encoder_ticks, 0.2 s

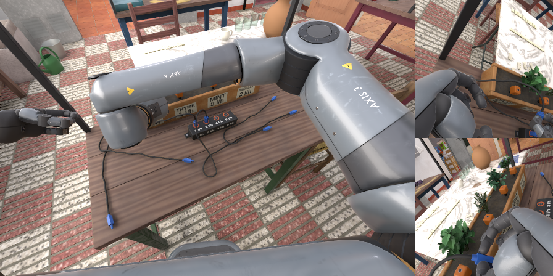R joints 96 21 -81 97 -141 95 1, 543 144 974, 68 51 -53, 51 -85 -16, 4, tips 17 29 108, 25 54 108, 6 45 64, -14 43 57. L joints 105 132 -125 122 -45 38 -133, 451 296 1007, 17 -91 -38, -71 -38 60, 13, tips 17 -26 108, 26 -67 108, 6 -44 75, -13 -40 66. Torso joints 584. Base. Camera 124 -7 1330, 59 -6 -80, -10 -100 0
3146,2289,1122,3155,445,3126,2058,4,17,29,108,25,54,108,6,45,64,-14,43,57,3244,3549,620,3437,1531,2485,538,13,17,-26,108,26,-67,108,6,-44,75,-13,-40,66,584,0,0,2048

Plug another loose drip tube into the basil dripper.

3156,2255,1101,3114,430,3112,2162,0,18,31,107,25,50,106,6,45,65,-13,43,57,3244,3549,622,3437,1531,2486,539,14,17,-26,108,26,-68,109,6,-44,75,-13,-40,66,583,0,0,2048
